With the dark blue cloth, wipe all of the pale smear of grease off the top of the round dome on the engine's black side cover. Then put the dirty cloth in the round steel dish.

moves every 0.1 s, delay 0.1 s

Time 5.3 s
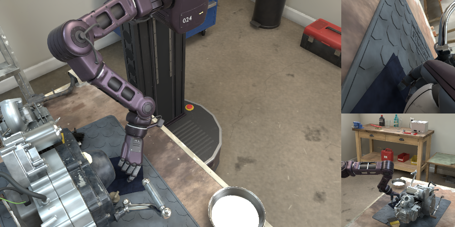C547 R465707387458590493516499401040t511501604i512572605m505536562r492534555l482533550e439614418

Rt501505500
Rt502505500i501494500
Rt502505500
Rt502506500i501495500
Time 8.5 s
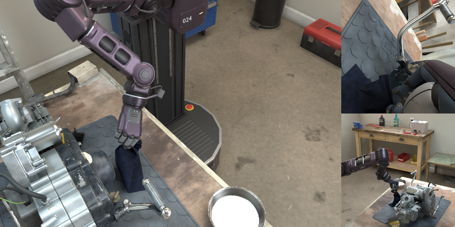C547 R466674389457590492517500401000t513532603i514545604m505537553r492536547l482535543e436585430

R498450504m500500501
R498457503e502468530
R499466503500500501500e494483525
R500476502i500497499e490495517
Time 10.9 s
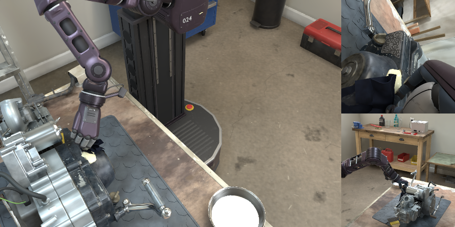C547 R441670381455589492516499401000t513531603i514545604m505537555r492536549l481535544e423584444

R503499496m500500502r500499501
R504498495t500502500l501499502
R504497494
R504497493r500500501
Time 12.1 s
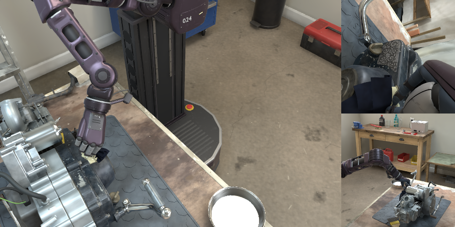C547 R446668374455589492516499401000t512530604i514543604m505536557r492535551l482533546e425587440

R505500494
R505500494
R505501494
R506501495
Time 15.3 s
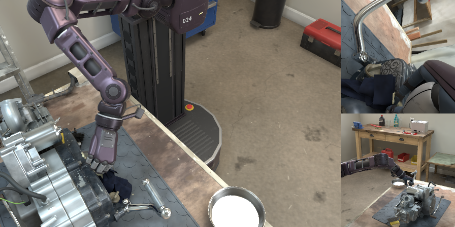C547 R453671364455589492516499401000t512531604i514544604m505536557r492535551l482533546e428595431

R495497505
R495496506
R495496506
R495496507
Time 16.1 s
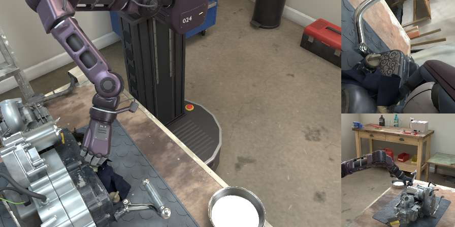C547 R449669369455589492516499401000t513532603i514544605m505536557r492535551l482533546e427590435

R496498507
R496498508
R496499508
R495499508
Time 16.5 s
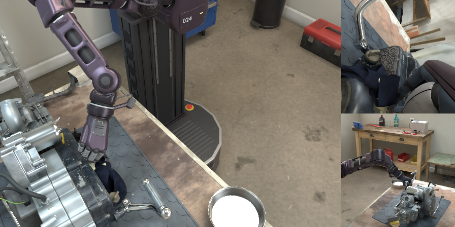C547 R447668371456589492516499401000t513532603i514544604m505536557r492535551l482533546e427587438

R495500508
R495500508
R495501508t500502499
R495502507t500503499i500497499
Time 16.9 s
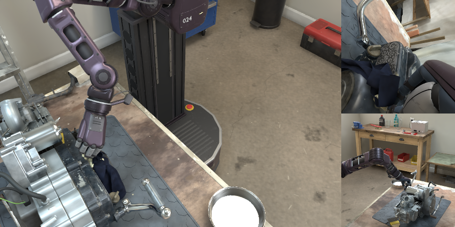C547 R445668374455589492516499401000t513532603i514544604m505536557r492535551l482533546e426585440

R495502507t501504499m500501499r500500499l500501499
R495503507m500501498
R496503508r500501498
R497503508l500500499
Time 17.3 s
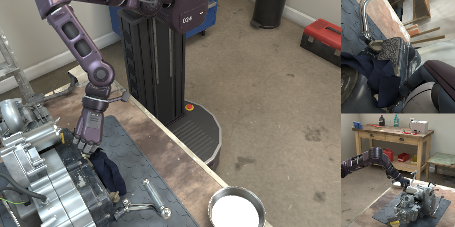C547 R443668377456589492516499401000t513532604i514543604m505537556r492535550l482534545e425584442

R500500507
R502496507i501497499
R506488506i500498499
R509481506t500502500i500499500r500499501l500500501
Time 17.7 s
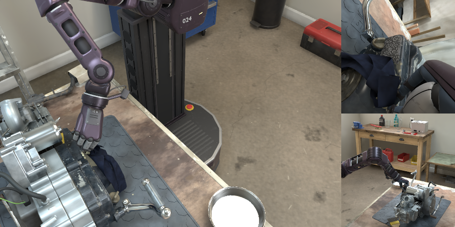C547 R444667379456589492516499401000t513532604i514544604m505537555r492536549l482534544e425582444

R514478505m500499501
R520478505
R529477506t500503499i500497499r500500501
R537475507m500500501
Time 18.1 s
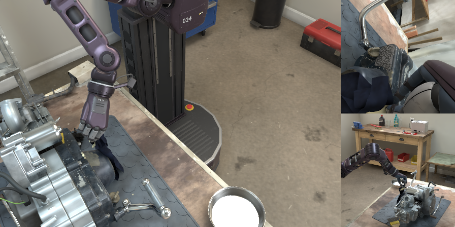C547 R451658382455589492516499401000t512532604i514544605m505536556r492535550l482534545e429576445

R540475508
R540476507e521484495
R534480506e519487495
R527484505e510494496
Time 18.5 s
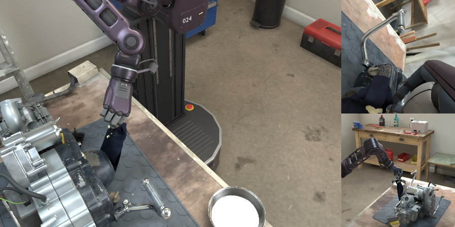C547 R466649384455589492516499401000t512532604i514544605m505537557r492535550l482534545e436570443

R515491503t501504499i501496499e502501497
Rt501503499i501497499
hold
hold
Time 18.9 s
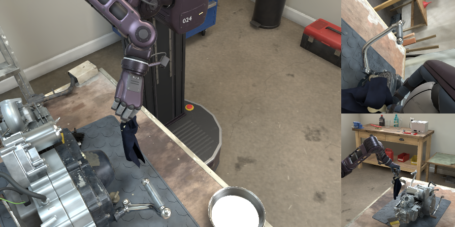C547 R469647385455589492516499401000t513532604i515544605m505537557r492535550l482534545e437571443

R501499501
hold
hold
Rl501500501
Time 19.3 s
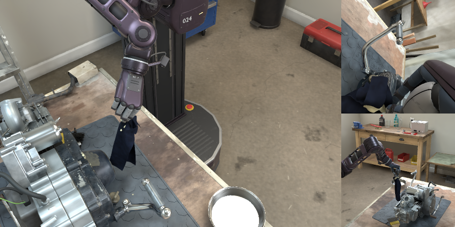C547 R469647385455589492516499401000t513532604i515544605m505537557r492535550l482534545e437570443

hold
hold
hold
hold
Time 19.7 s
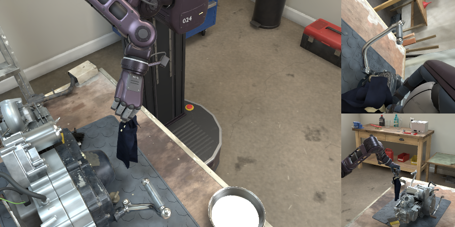C547 R469647385455589492516499401000t513532604i515544605m505537557r492535551l482534546e437570443

hold
hold
hold
hold
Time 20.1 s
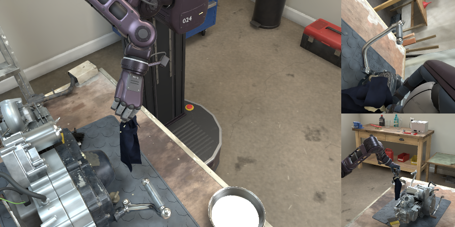C547 R469647385455589492516499401000t513532604i515544605m505537557r492535551l482534546e437570443

hold
hold
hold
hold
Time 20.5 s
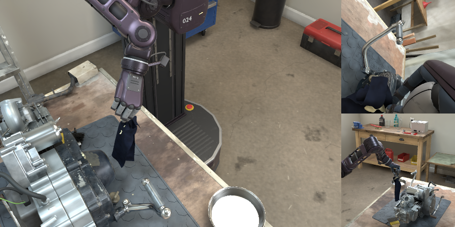C547 R469647385455589492516499401000t513532604i515544605m505537557r492535551l482534546e437570443

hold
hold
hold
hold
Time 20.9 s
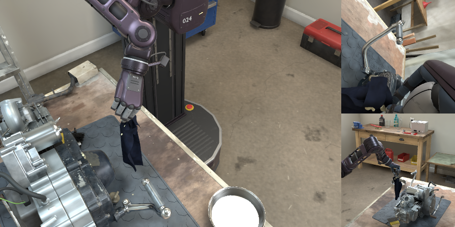C547 R469647385455589492516499401000t513532604i515544605m505537557r492535551l482534546e437570443

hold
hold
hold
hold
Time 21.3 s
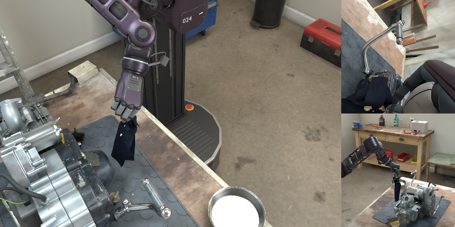C547 R469647385455589492516499401000t513532604i515544605m505537557r492535551l482534546e437570443

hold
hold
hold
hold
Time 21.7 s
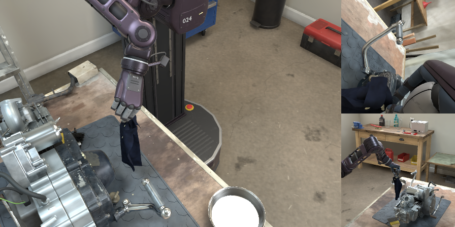C547 R469647385455589492516499401000t513532604i515544605m505537557r492535551l482534546e437570443

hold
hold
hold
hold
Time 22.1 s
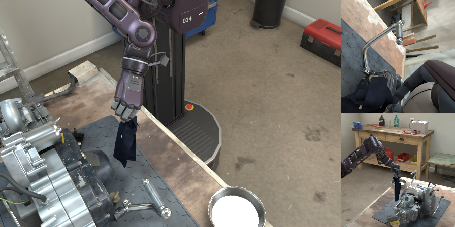C547 R469647385455589492516499401000t513532604i515544605m505537557r492535551l482534546e437570443

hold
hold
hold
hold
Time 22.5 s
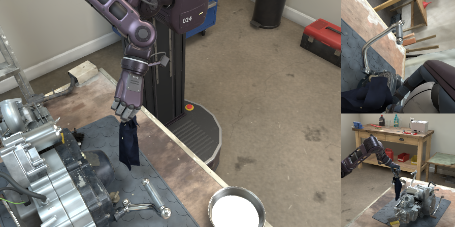C547 R469647385455589492516499401000t513532604i515544605m505537557r492535551l482534546e437570443

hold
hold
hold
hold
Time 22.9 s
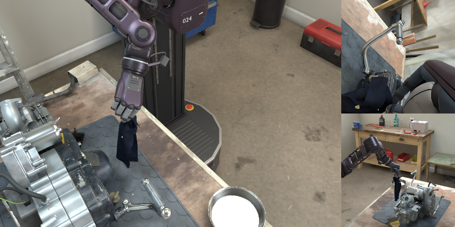C547 R469647385455589492516499401000t513532604i515544605m505537557r492535551l482534546e437570443

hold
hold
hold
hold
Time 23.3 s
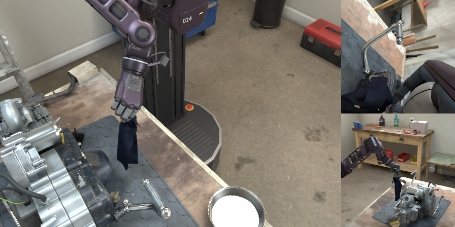C547 R469647385455589492516499401000t513532604i515544605m505537557r492535551l482534546e437570443

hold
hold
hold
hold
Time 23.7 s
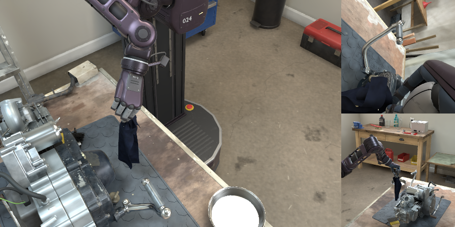C547 R469647385455589492516499401000t513532604i515544605m505537557r492535551l482534546e437570443

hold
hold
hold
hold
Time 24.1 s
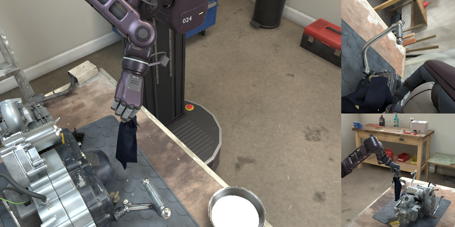C547 R469647385455589492516499401000t513532604i515544605m505537557r492535551l482534546e437570443

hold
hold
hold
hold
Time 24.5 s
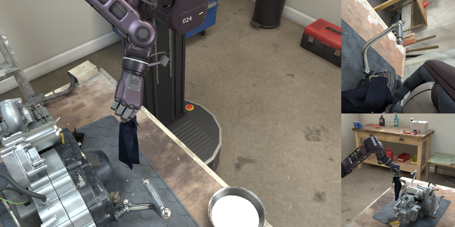C547 R469647385455589492516499401000t513532604i515544605m505537557r492535551l482534546e437570443

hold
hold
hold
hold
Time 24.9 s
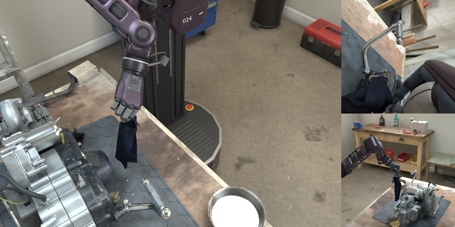C547 R469647385455589492516499401000t513532604i515544605m505537557r492535551l482534546e437570443

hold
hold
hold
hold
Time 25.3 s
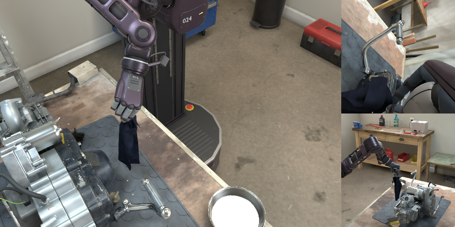C547 R469647385455589492516499401000t513532604i515544605m505537557r492535551l482534546e437570443

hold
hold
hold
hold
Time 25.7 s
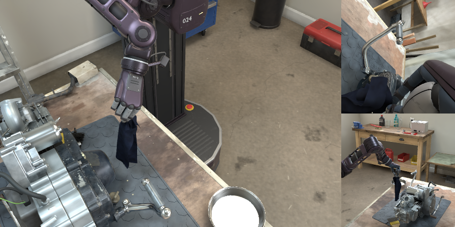C547 R469647385455589492516499401000t513532604i515544605m505537557r492535551l482534546e437570443

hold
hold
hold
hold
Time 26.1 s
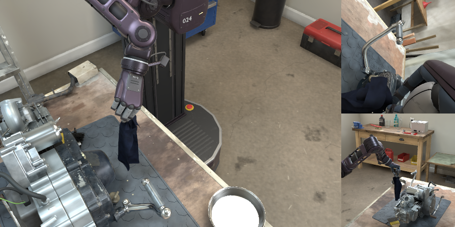C547 R469647385455589492516499401000t513532604i515544605m505537557r492535551l482534546e437570443

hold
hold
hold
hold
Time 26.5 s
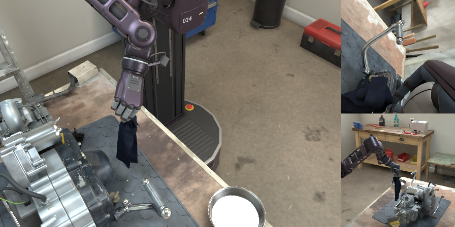C547 R469647385455589492516499401000t513532604i515544605m505537557r492535551l482534546e437570443

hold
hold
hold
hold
